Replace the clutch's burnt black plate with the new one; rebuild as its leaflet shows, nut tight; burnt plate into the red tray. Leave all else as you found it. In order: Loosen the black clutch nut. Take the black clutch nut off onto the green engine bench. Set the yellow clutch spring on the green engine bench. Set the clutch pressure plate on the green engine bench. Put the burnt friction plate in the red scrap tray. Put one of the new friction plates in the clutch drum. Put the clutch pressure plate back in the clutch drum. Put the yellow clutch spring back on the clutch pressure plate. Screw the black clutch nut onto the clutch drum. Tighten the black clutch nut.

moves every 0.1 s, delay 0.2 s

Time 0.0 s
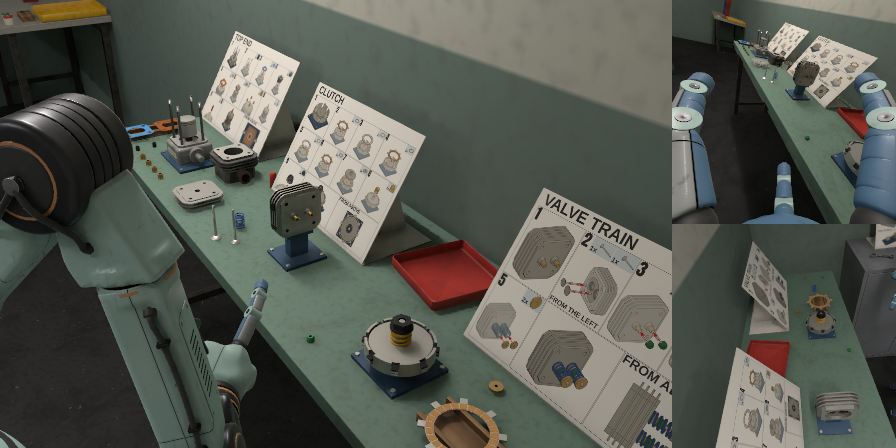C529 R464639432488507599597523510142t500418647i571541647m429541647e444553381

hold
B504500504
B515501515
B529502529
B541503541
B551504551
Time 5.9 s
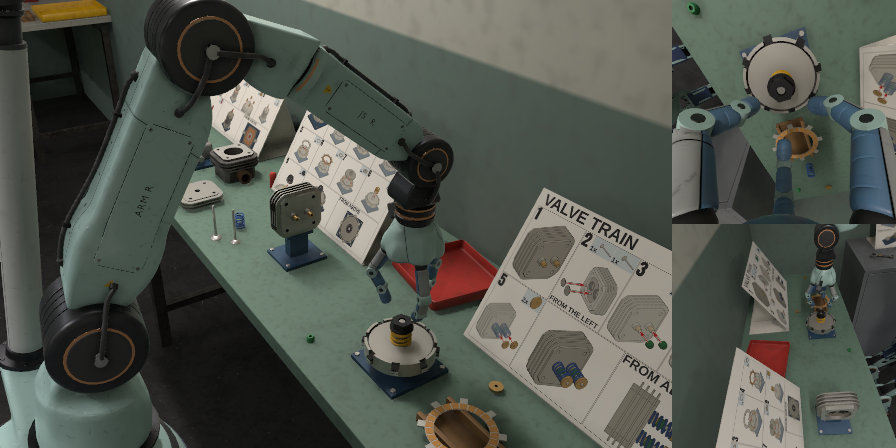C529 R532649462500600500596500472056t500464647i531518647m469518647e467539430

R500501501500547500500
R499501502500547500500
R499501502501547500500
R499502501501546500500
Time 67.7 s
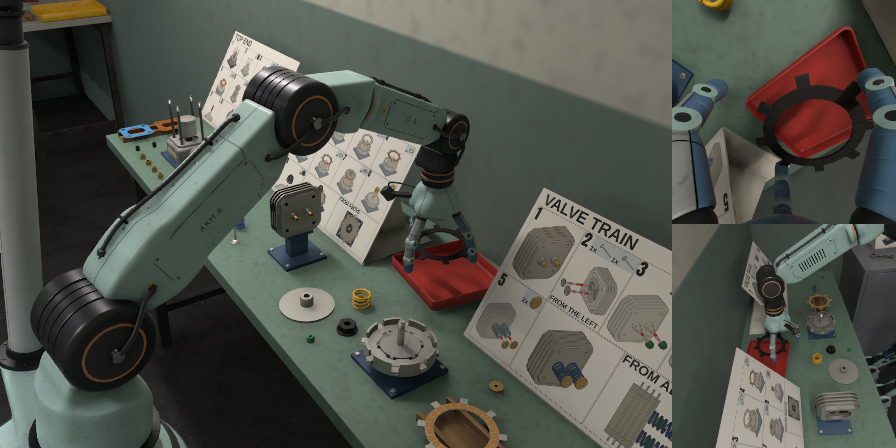C529 R550663519500600499567501575139t500431649i575539645m431536647e489573463

hold
R501499500
hold
hold
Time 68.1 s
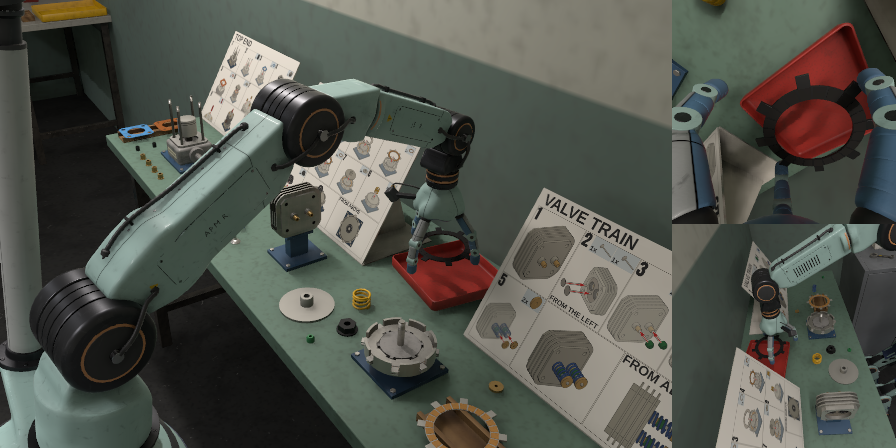C529 R550663520499600499566501575139t500431649i575539645m431536647e490575463

hold
R502507503500499500500
R505515506
R506523507500499500500
R505528507
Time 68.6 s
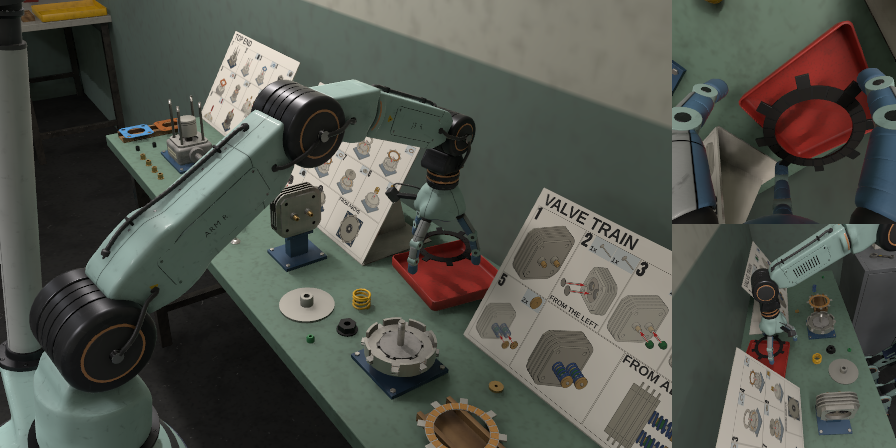C529 R551666521499600499566501575139t500431649i575539645m431536647e491578465

R503529504
R502526501
R500519500
R500512500
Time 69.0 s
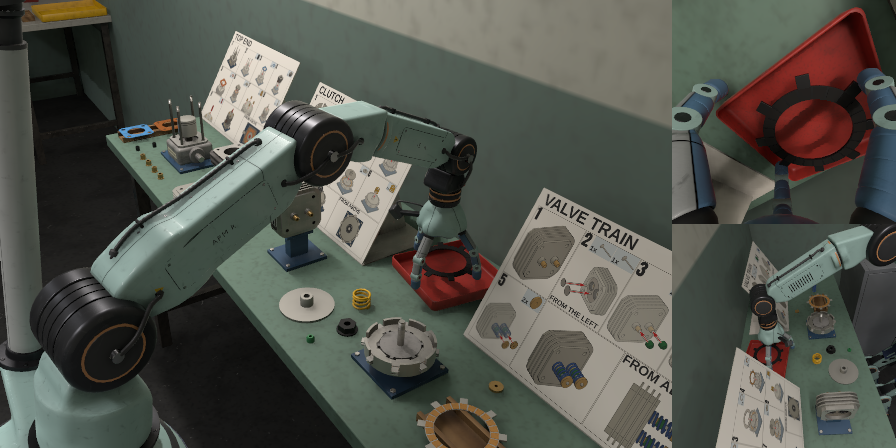C529 R553677523499600499565501576139t500431649i575539645m431536647e494586468

R500506500t500495499i493500502m506500501
R500501500t500487497i498503500m499505499
Rt500483495i501504499m494507496
Rt500487496i502504499m494507497
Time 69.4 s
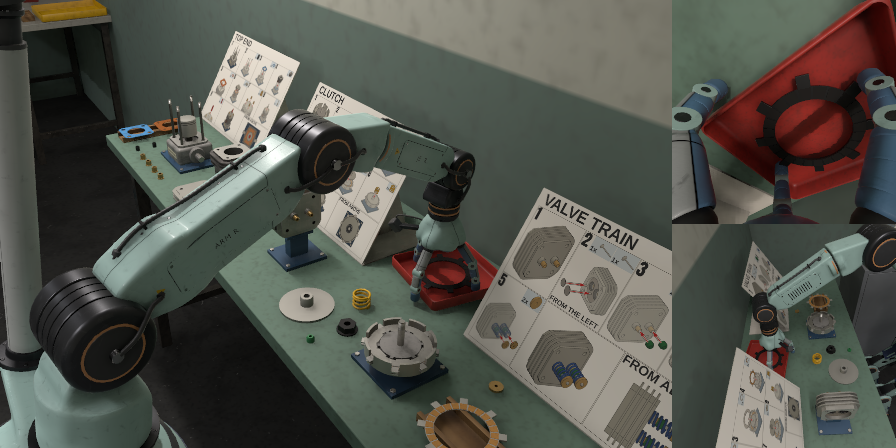C529 R553682523499600499565501576141t500428648i575540644m430536647e494587468

Rt500493497i502503499m495506497
Rm497503499
Rm499500500
hold
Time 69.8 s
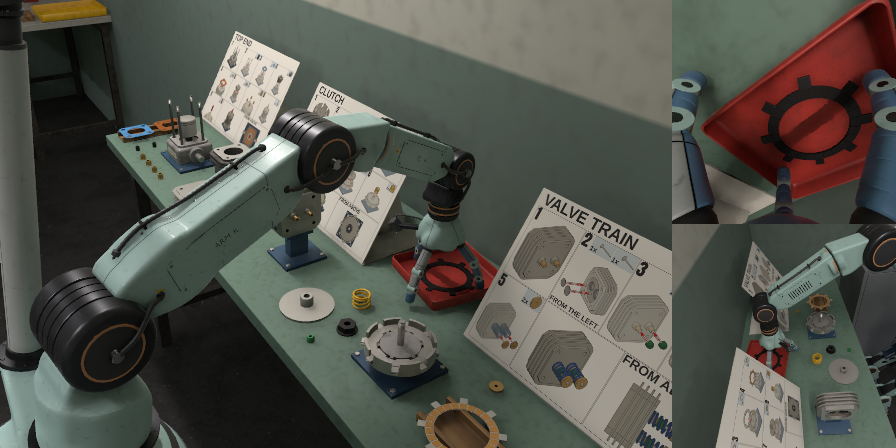C529 R553682523499600499565501576142t500412643i577544643m423545643e494587468

R500498500m501499500
R500490500
R500478500
R498464499501500499500
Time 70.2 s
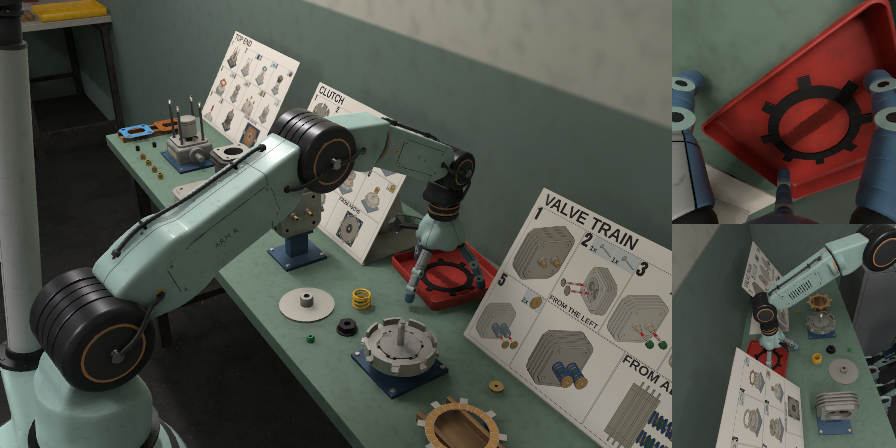C529 R553681523499600499565501576142t500412643i577544643m424544644e494586468

R495455496502501499500t500497498i502501498m497502498
R487455489504504497500
R477460481507508494500
R469468475510510492500
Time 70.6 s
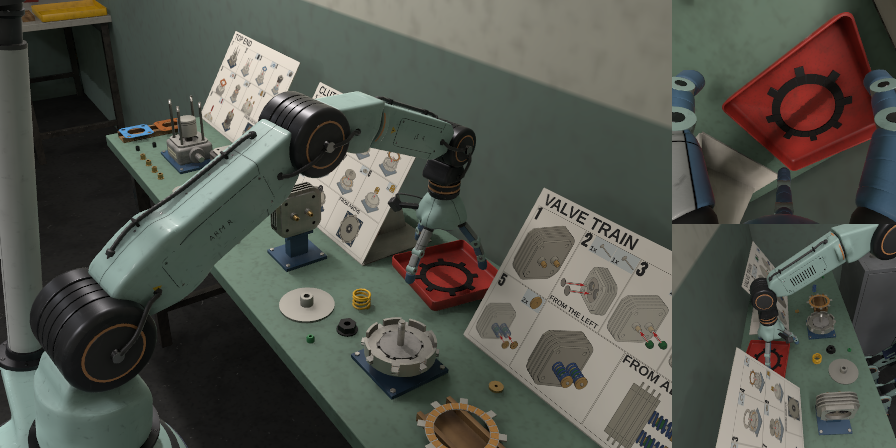C529 R551665522501600502566498575142t500411642i577545642m423545643e489572462

R466476471511511492500
R466481468510512492500
R467483465509513493500
R469485460508514495500
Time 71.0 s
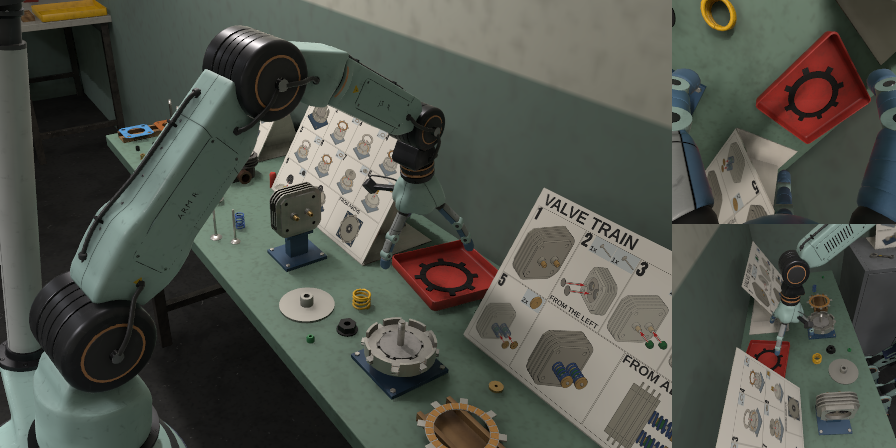C529 R539652511515598516575478562142t500409641i578545641m421546642e472547446

R473488455506514497500
R480491452503514499500
R486494449501515501500
R491497447499515503500
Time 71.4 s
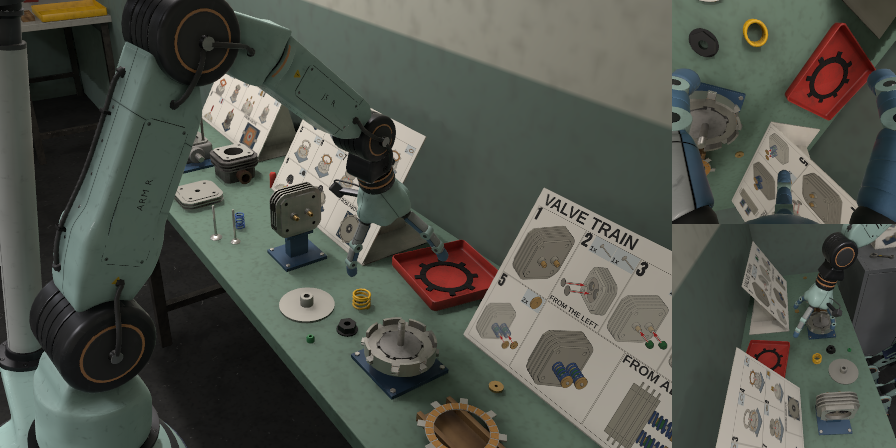C529 R527645493527594523584466542142t500409641i578545641m421546642e456535430

R496500447498514505500
R502502447497514506500
R507505447497515507500
R512508449496515509500
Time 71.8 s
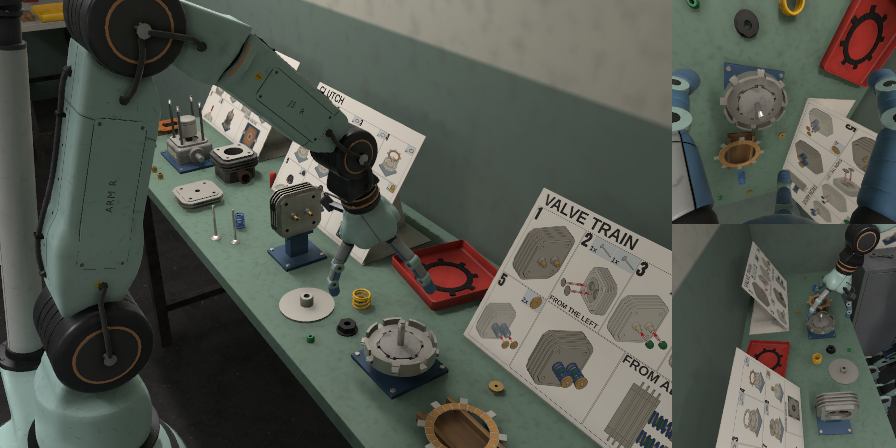C529 R524644470527595517593469522142t500409641i578545641m421546641e448531421

R518510450496515511500
R523512452495514511500
R526515454495514511500
R526520457496513511500
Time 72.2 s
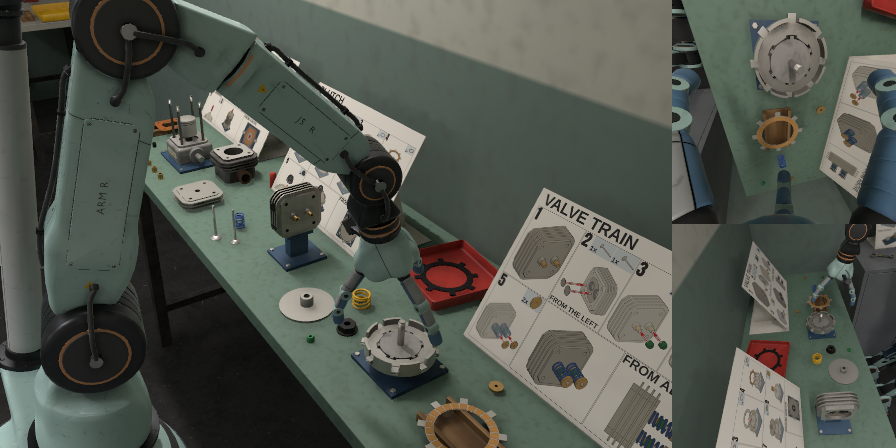C529 R529647447517598508599483501142t500409641i578545641m421546641e455533422

R525527461496511511500
R519536472497508508500
R511542484498505504500
R504536493
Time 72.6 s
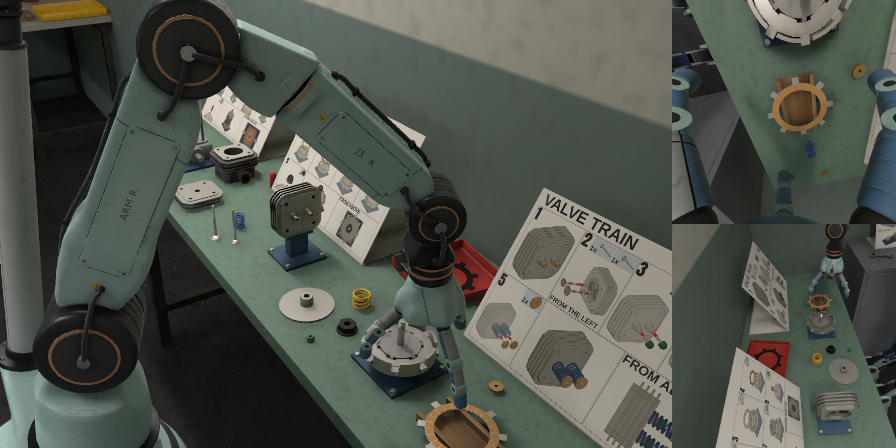C529 R540657429502600501599499484142t500409641i578545641m421546641e474540422

R501525499
R500513500
hold
hold
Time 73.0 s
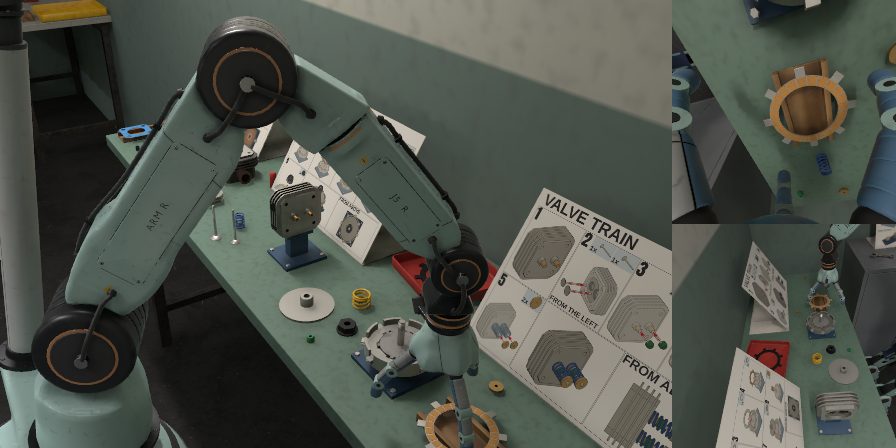C529 R542671427500600500598500481142t500409641i578545641m421546641e482545422

hold
R499507501
R498513501
R498517501499500500500
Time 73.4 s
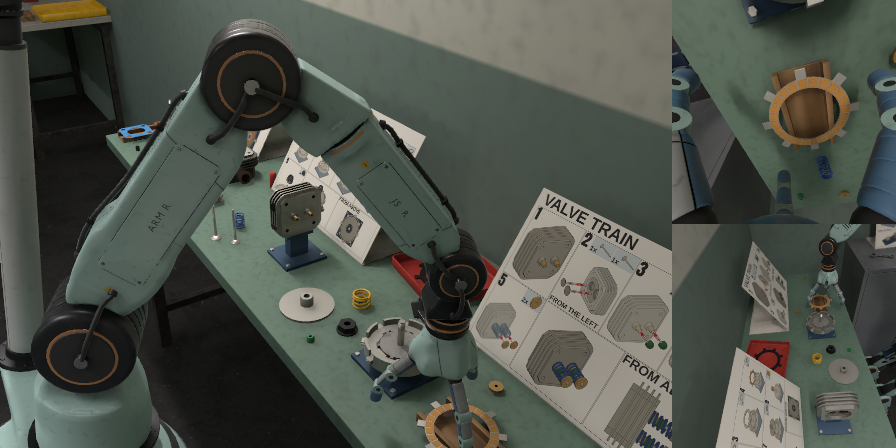C529 R541672427500600500598500481142t500409641i578545641m421546641e482546422

R499518501
R499516500
R500511500t500507504i496497503m506496504
R500506500t500513505i491494505m511493505
